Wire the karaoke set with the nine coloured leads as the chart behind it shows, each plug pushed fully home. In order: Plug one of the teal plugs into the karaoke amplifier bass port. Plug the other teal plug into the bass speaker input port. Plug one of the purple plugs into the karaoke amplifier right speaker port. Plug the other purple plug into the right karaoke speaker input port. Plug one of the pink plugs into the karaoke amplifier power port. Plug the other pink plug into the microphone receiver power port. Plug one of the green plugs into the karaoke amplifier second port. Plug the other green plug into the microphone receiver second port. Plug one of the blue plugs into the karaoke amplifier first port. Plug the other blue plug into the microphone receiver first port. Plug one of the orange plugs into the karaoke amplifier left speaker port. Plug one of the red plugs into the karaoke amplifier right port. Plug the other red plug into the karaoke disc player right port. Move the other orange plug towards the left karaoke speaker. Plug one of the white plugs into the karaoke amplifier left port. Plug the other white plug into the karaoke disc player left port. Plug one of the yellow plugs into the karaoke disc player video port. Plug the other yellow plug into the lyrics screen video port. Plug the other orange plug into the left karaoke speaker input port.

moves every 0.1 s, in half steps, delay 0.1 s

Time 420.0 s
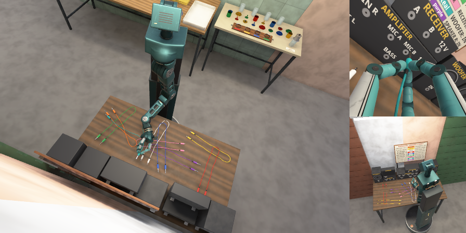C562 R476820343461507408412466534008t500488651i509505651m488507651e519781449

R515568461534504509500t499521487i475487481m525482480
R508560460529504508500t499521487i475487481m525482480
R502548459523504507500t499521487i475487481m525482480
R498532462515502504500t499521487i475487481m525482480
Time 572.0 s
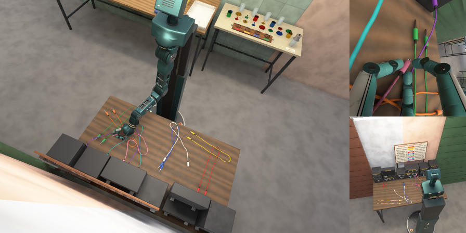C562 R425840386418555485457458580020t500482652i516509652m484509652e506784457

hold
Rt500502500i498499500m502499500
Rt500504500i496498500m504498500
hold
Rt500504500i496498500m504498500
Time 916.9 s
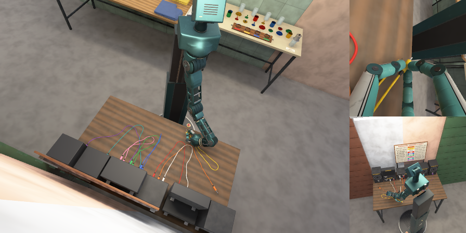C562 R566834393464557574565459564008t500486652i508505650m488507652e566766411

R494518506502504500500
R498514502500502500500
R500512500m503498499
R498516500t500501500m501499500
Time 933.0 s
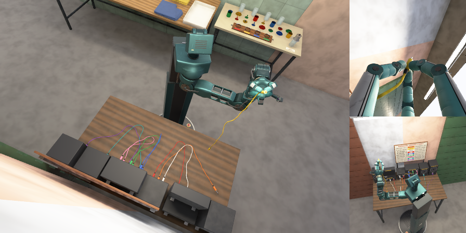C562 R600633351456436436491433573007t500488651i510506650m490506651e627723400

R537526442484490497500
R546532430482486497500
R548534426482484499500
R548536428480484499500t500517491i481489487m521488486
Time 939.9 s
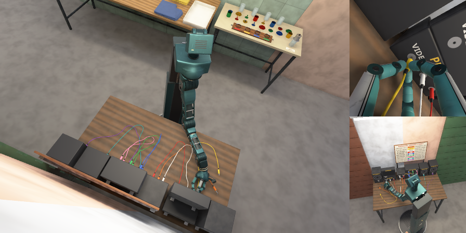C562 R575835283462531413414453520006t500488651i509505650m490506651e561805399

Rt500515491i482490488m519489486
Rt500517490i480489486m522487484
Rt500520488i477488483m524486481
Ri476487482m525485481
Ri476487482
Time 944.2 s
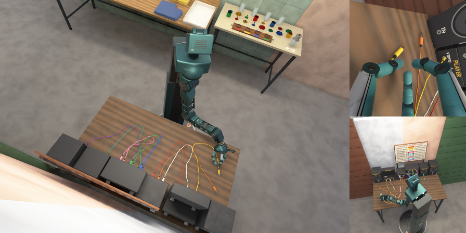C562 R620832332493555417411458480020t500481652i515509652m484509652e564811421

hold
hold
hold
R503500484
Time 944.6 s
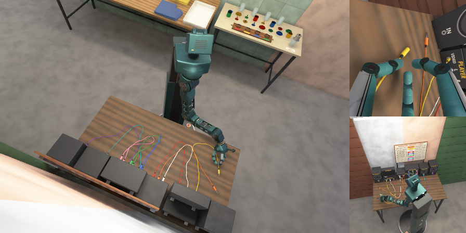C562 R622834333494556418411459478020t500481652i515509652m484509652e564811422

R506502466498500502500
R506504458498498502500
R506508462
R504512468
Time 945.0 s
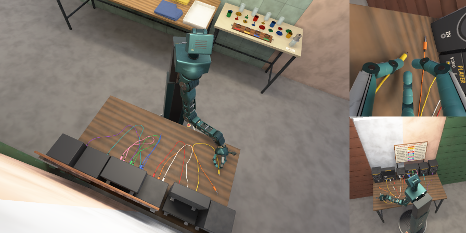C562 R623835327494556417412458478020t500481652i515509652m484509652e566810418

R501518474
R501520484
R498522492
R498518498
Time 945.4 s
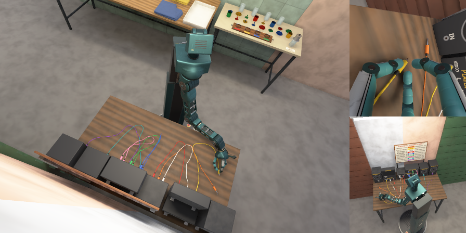C562 R623839322494556417412458478020t500481652i515509652m484509652e568809415

R500512500
hold
Rt500499501
Rt500501501i499499501m502499500
Rt500503501i497498501m504498500
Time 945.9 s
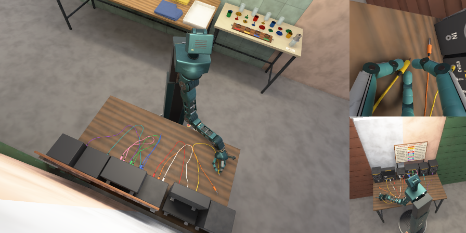C562 R623840322495555417412458478019t500482652i515509652m484509652e568809415

Rt500504500i496498500m504498500
R498502500t500505500i495497500m504497500
Rt500502499i497498498m503499498
Rt500504498i494497497m507496496
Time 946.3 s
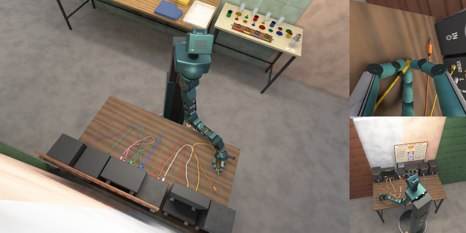C562 R623841322495556417412458478011t500486653i511506653m487507653e568809415

Rt500505497i494496496m508495495
R500496500t500506497i494497497
R500488500
R500478500
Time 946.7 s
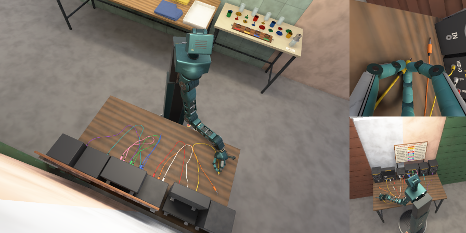C562 R623840322494556417412458478005t500487652i505503649m488507652e568809415

R502472498
R500466500
R500464500
R500476500
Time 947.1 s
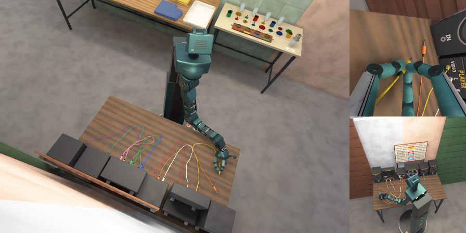C562 R623834322495556417412458478004t500487652i504502648m488507652e568809414

hold
hold
hold
R500486498
R498472496500498500500
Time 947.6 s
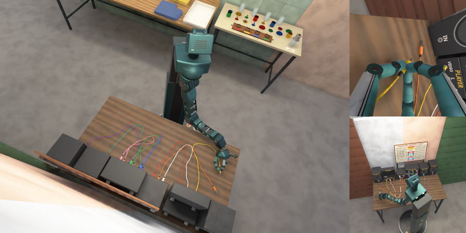C562 R623832322495556417412458478004t500487652i504502648m488507652e569809414

R491460489500494500500
R483456483500488500500
R475460473500482500500
R470466464500478500500
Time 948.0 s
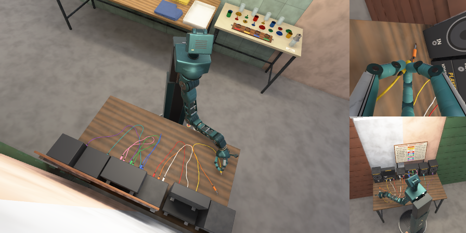C562 R621823319500556417414458472004t500487652i504502648m488507652e568808410

R466476460500474500500
R464486458500472500500
R464494456500472500500
R462500454502472500500
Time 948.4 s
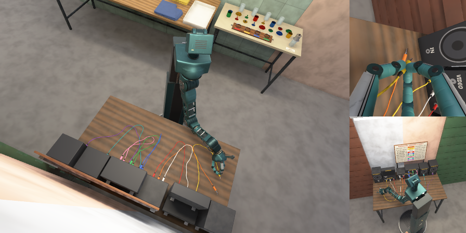C562 R614819310516555418421458456004t500487652i504502648m488507652e564806403

R462508456502472500500
R464514458500474500500t500504499i502501501m506497498
R468526462500476500500t500503499i503502502m505498498
R472534466500478500500
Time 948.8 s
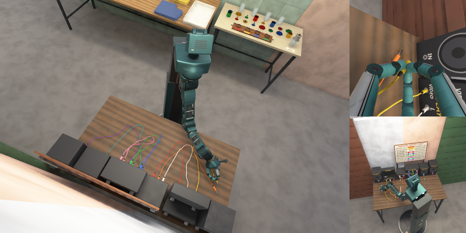C562 R608820302531556423430458442005t500487652i504502648m488507652e561803396

R481538477500486500500
R489536487500492500500
R494530496
R498520498
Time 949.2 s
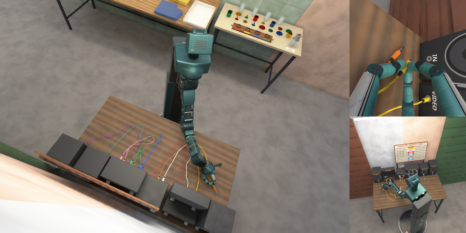C562 R603829297540556427438459434007t500487652i507504650m488507652e557801391

R500512500
hold
hold
hold
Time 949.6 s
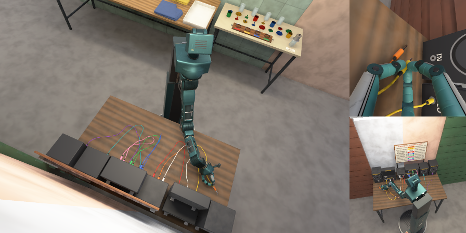C562 R603831297540556427438458434007t500487652i507504650m488507652e557801391

R515504487500498500500
R531508474
R536512470
R529514474t500504498i499499499m506497497
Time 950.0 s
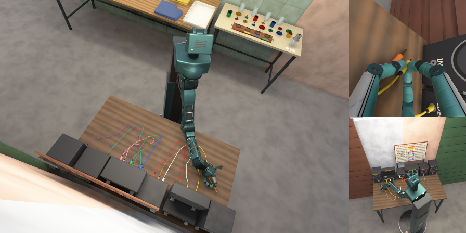C562 R607832293541556428438458433007t500487652i507504650m488507652e559799388

R521516481500498500500t500505497i498499498m507496496
R513516489t500506497i497498498m508496496
R506514494t500503499i501501501m505498498
R502514498t500502499i501501501m503498498
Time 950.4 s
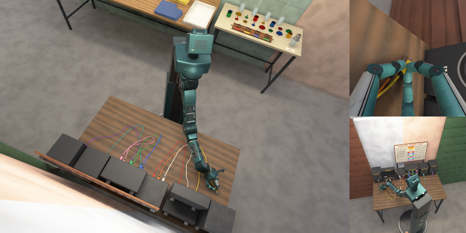C562 R612836289541556428439458433005t500487652i505503649m489507652e562795383

R500514500t500501499m501499499
R500516502t500500499i500500499m499500500
R500516502t500499500i501500499
R500514502502500500500
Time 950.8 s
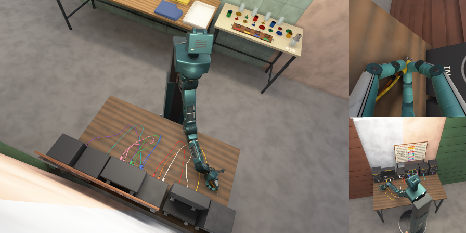C562 R612838289541555428439458433008t500486652i506504649m487508652e562795383

hold
hold
Ri503502502m502499499
Rt500504498i499500500m506496497
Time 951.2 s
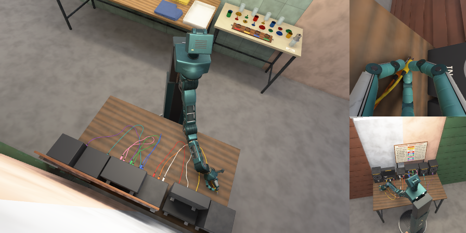C562 R612839289542555428439458433011t500485652i509505650m487508653e562795383

R500502500t500505498i497498499m508495496
R500496500t500506498i494496497m508495496
R500490500t500506497i492496496m508495495
R500480500t500504498i495497498m506497497
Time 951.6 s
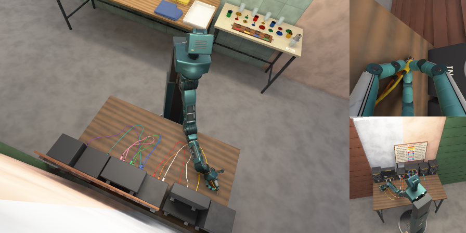C562 R612839289541556428439459433009t500487652i510506650m489507652e562795383

R500472500i496498498
R500468500
R500470500
R500482500
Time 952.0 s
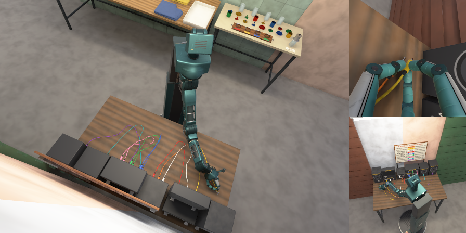C562 R612832289541556428439459433009t500486651i510505650m489507652e562795383

hold
hold
hold
R492478502498506498500t500508496i491494494m511494494
R484456505498514498500t500513493i484491489m518490489
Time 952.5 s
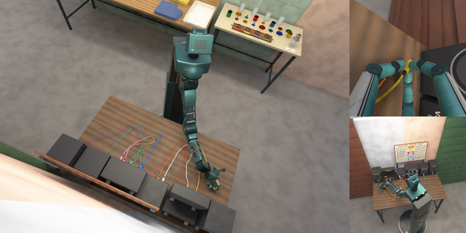C562 R612831289541556428438459433009t500486651i509505650m489507652e562795383

R471452510496524498500t500514493i484490489m519490488
R463458512492532498500m518490488
R457466514490536497500t500514492i484490488m519489487
R457470512490538497500t500517491i481489486m522488485
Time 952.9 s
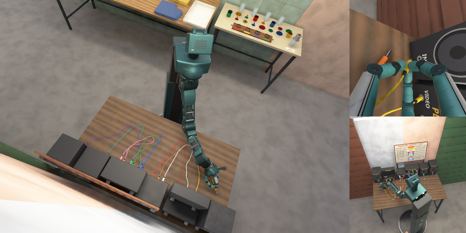C562 R604821291527552419426457448007t500487651i508505650m489506651e561800390

R457476510490538497500t500514492i484490488m519489487
R456478508490536499500t500513493i485491490m518490488
R454482504490536499500
R454482502490538499500
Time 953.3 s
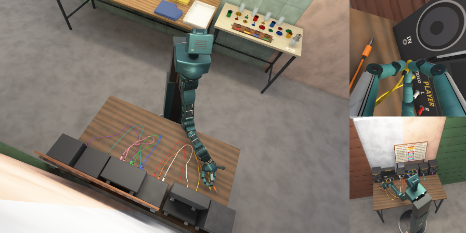C562 R594816293504546411414456473006t500487651i508505649m489506651e560805398

R452484495492538502500
R449488489492536502500
R451492477492532502500
R456496468494526502500
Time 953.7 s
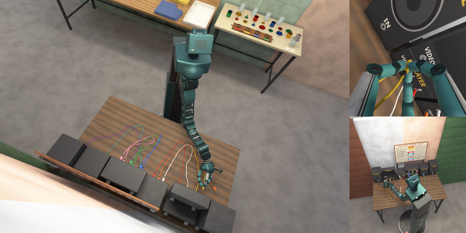C562 R583813291480540411411455500006t500487651i508505649m489506651e560806401

R466500464496516502500t500514492i484490488m519489487
R476504469498508502500t500513493i485491490m518490489
R487502481
R496500494
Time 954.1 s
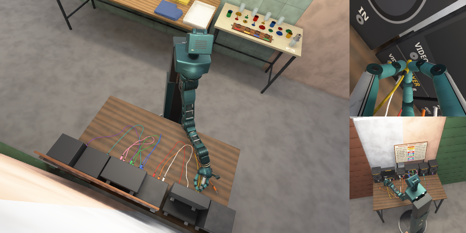C562 R575813284469538412412454511006t500488651i508505649m489506651e560804397

hold
hold
R500498496498504500500
R500498492498508500500
